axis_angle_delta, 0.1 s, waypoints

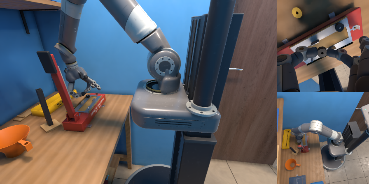R 517 -179 129, -10 -13 -99, -49 -86 16, 19, tips 0 -24 157, 30 99 175, 0 18 160, -30 100 175. Base. Camera 85 561 511, 11 -90 -43, -99 -12 -1

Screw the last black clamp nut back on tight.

position: -3.2 3.8 0.0; rotation: 0.21 0.47 -0.86 0.8; gripper: 0.5; thumb: 0.0 0.5 -0.2; index: 0.0 0.0 0.0; middle: 0.0 -0.9 -0.3; ring: 0.0 0.0 0.0
base: 0.1 0.0 0.0
